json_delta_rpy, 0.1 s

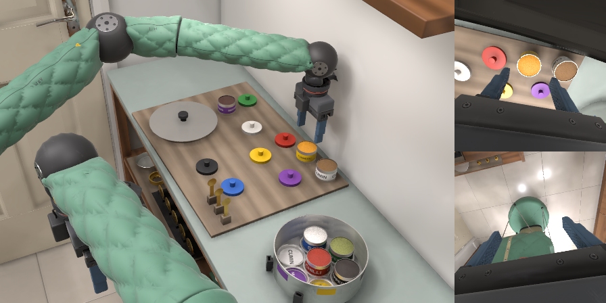R 348 -100 261, 0 0 -100, 0 -100 0, 110. L 999 196 110, -1 0 -100, -1 -100 0, 72. Base. Camera 283 -725 975, 35 69 -63, 89 -45 1

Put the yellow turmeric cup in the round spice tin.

{"left": {"position": {"x": 0.6, "y": 0.8, "z": -2.6}}}
